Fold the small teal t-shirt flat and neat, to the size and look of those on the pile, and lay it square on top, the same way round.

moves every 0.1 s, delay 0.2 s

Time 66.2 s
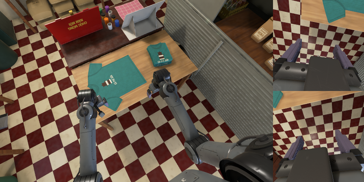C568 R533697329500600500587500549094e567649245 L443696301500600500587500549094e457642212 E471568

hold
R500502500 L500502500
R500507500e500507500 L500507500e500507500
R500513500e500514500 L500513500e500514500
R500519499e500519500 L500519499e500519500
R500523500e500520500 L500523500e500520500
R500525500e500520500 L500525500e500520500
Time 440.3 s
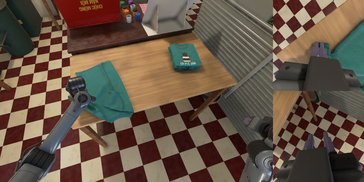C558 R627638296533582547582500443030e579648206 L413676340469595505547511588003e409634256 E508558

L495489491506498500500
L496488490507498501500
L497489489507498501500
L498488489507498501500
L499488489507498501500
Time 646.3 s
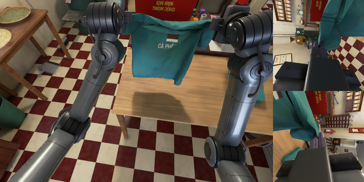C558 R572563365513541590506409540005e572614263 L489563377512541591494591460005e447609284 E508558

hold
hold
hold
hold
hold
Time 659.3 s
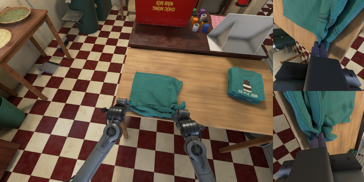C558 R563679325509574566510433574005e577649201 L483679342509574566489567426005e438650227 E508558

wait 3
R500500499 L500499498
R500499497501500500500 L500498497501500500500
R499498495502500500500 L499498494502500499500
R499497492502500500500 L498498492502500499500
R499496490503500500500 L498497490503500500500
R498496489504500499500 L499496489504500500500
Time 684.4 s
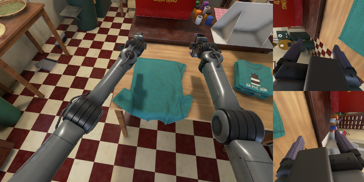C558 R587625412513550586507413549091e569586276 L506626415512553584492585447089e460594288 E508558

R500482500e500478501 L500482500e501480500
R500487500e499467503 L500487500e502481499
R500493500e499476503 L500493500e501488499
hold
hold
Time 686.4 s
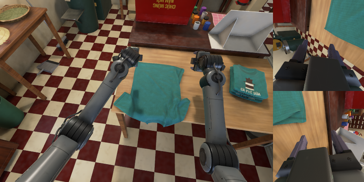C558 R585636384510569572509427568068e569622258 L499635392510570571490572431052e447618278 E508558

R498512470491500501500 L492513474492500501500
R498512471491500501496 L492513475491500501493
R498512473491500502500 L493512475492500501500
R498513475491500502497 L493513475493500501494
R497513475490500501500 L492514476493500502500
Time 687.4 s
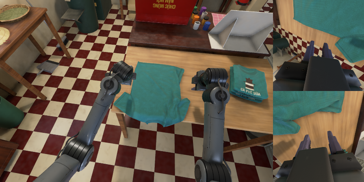C558 R583650353506590543512456589049e566633246 L490650364507587548488549414020e446633263 E508558

R498513479490500501500 L493515480493500501500
R498512481491500501497 L494515480493500501496
R498511484492500501500 L495514482494500501500
R499511486492500501500 L495512484495500501500
R499509489493500501500 L495510487495500501500
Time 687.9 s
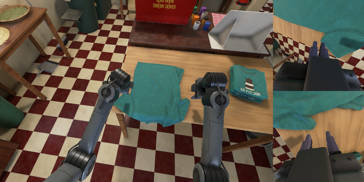C558 R582656342504596527513473595043e565635244 L487658353506593537487537408010e448638256 E508558

R499507491494500501500 L497509490496500501500
R499505494496500501500 L498506493497500501500
R499503496498500501497 L499505495498500500503
R500502498499500500500
hold
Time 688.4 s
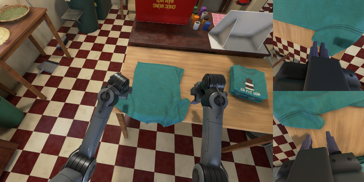C558 R581660337502598518514482597043e565635244 L485663347505595531487531406010e449640252 E508558

R500500500
L500500500500500500495
hold
hold
hold
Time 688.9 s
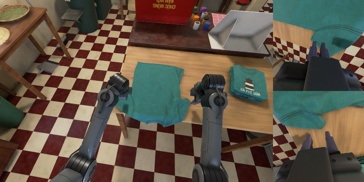C558 R581660337503598518513482597040e565635243 L485663347505595531487531406009e449640252 E508558

hold
hold
hold
R500499501
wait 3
R500500499500502500500 L499500500500499500500
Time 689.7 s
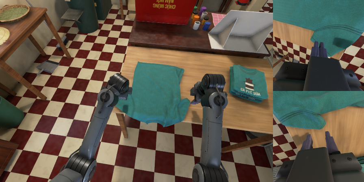C558 R581660338503598518513482597040e565635244 L485663347505595531487531406005e449640252 E508558

R500500499500503501500 L498500499500498500504
R499500499500505501500 L497499499499497499500
R499500498501507502500 L496500499499496498500
R499501498501508502500 L496500498499496498500
R498501497501510502500 L495501497499495498500
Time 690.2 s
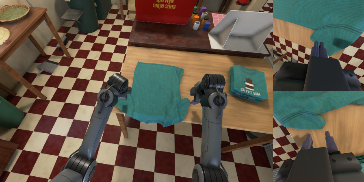C558 R581660337502598518521482596040e565636243 L484663347505595530491530405007e449640252 E508558

R498500497501512502500 L494501498499493498500
R498500497501513503500 L493501498499493498504
R498501497502515503500 L493500497498492497500
R498501497502517504500 L493501496498491497500
R498501496502517504500 L492501496498491497500
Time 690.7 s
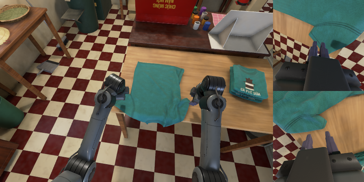C558 R580660335502598520544481588040e565637240 L481663345506596528505528404011e449641250 E508558

R498502497502517504500 L492501497498491497504
R498502497502517503500 L493501498498491496500
R498501497502517503500 L493501498498491496500
R499502497502517504500 L494502497498490497500
R499503497501517504500 L494502497498491497504
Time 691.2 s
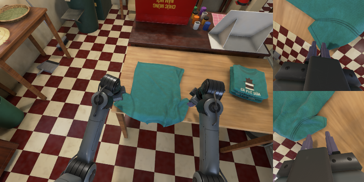C558 R579661334502597523572482567040e565639237 L476664344508596526524523406015e449642248 E508558

R498503497501517504500 L494502497498491497500
R498502498502517504500 L494502498498490497500
R499503498502517503500 L494502498499491497500
R499503498502518503500 L495502498499491496505
R499503498502518504500 L496502498498491496500
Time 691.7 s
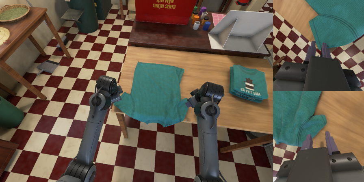C558 R578663332503597525591487539040e566641234 L473665342509597524542518411019e448643246 E508558

R499504498502517504500 L496503498498491497500
R499504499502517504500 L497503498498491497500
R500504499502517504500 L497503498498491497504
R500504499502517503500 L497503499498490496500
R499504498502517503500 L497503499498490496500
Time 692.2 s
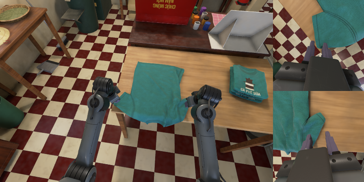C558 R578665331505596528600493505040e568642232 L471666341511597522558512419028e449643245 E508558

R499504498502517504500 L498503499498491497500
R500504499502517504500e505499502 L498503499498491497504
R500505500501517504500e505498503 L499503499498491497500
R500505500501517504500 L499503500499491497500
R500505500502517503500 L499504500499491497500
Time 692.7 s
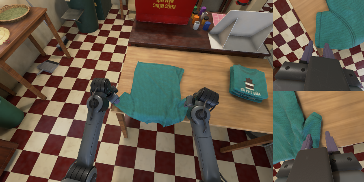C558 R577667331508595529596501472040e570642232 L470668341514597521572504431032e450644244 E508558

R500505499502515503500 L500505499498492497500
R501506499501509502500 L500506499499495498500
R501508500 L500507500500498499503
R500509500 L500508500
R499509500 L500509500
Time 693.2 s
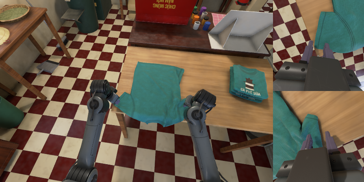C558 R578670330510595529588505452040e570642231 L470671340516596521580500440032e450644243 E508558

R499508500 L500509500
R500508500 L500508500500501500503
R500507500 L501507500
R500505501 L501506500500500500500
R500503501 L500504500
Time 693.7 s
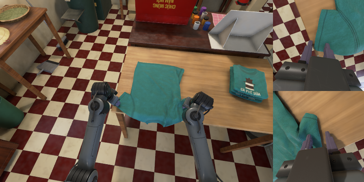C558 R577675330510595529588505452040e567643230 L470676340516597521580500440035e451644242 E508558

R500502500500500500495 L500503500500500500495
R499502500
R498501501500500500489 L501500499500500500495
R497500502 L502500499
R497500502500500500484 L502501499500500500496
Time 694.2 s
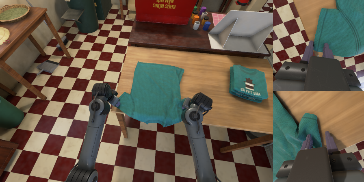C558 R577676331510595529588505452040e566643230 L470677340516597521580500440025e451645241 E508558

R498500501 L502500498
R498500501500500500494 L502500498500500500496
R498500501 L502501498
R497499502500500500495 L502500499500500500496
R497499502 L502500499
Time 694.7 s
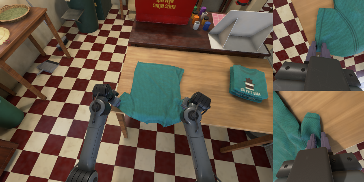C558 R576676331510595529588505452018e565643231 L471677339516597521580500440017e451645241 E508558

R498500501500500500494 L502500498500500500493
R497500501500500500494 L503500497500500500493
R497499501500500500495 L503500497500500500495
hold
hold
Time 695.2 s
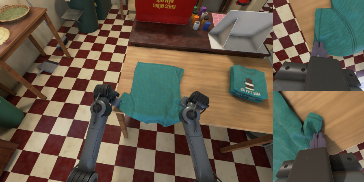C558 R574676332510595529588505453002e565642232 L473677338516597521580500440002e451645240 E508558

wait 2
R501499500
R503498499
R505496499501500500500
R506495499501500499500
R506495499
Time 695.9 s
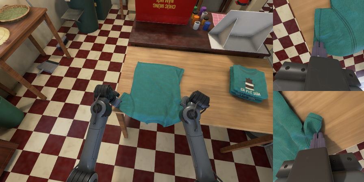C558 R575675332510595530588506452002e566642232 L473677338516597521580500440002e451645240 E508558

R505495499
R504494499501500500500
R504494498
R504495498501500499500
R504495499
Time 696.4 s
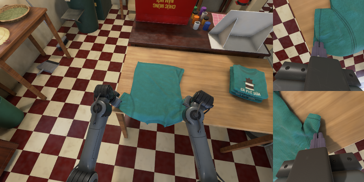C558 R578672331511594531588506453002e568642231 L473677338516597521580500440002e451645240 E508558

R503495499
R501496499
hold
hold
hold
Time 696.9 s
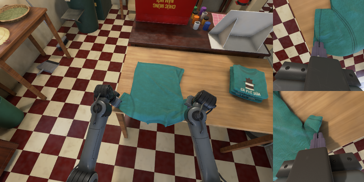C558 R579670331512594532588505453002e570642231 L473677338516597521580500440002e451645240 E508558

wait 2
R500498500501499499500
R499495500
R497493499501498500500
R495490500501496500500
R493489500501495499500
R492489500502495499500
